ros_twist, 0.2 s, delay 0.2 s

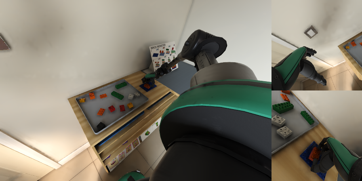R 466 -615 25, 0 1 -100, 98 19 1, 24, tips 16 20 106, 17 73 107, 6 44 74, -10 40 66, -21 39 60. L 494 72 410, 0 1 -100, -100 0 0, 96, tips 15 12 123, 21 -106 124, 4 -106 125, -13 -107 122, -28 -104 102. Base. Head -45 37. Camera 108 -62 522, 50 -57 -66, -71 -70 8

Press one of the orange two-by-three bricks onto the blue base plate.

right_twist: {linear: {x: 0.000, y: 0.000, z: 0.000}, angular: {x: 0.00, y: 0.00, z: 0.00}}
right_gripper: {position: 0.005}
right_thumb: {thumb_x: -0.001, thumb_y: 0.016, thumb_z: -0.002}
right_index: {index_x: 0.003, index_y: -0.013, index_z: -0.002}
right_middle: {middle_x: 0.000, middle_y: 0.002, middle_z: -0.008}
right_ring: {ring_x: 0.000, ring_y: 0.000, ring_z: -0.010}
right_little: {little_x: 0.001, little_y: 0.002, little_z: -0.010}
left_twist: {linear: {x: 0.000, y: 0.000, z: 0.000}, angular: {x: 0.00, y: 0.00, z: 0.00}}
left_gripper: {position: 0.096}
left_thumb: {thumb_x: 0.000, thumb_y: 0.000, thumb_z: 0.000}
left_index: {index_x: 0.000, index_y: 0.000, index_z: 0.000}
left_middle: {middle_x: 0.000, middle_y: 0.000, middle_z: 0.000}
left_ring: {ring_x: 0.000, ring_y: 0.000, ring_z: 0.000}
left_little: {little_x: 0.000, little_y: 0.000, little_z: 0.000}
cmd_vel: {linear: {x: 0.000, y: 0.000}, angular: {z: 0.00}}
head: {pan: 0.00, tilt: 0.00}
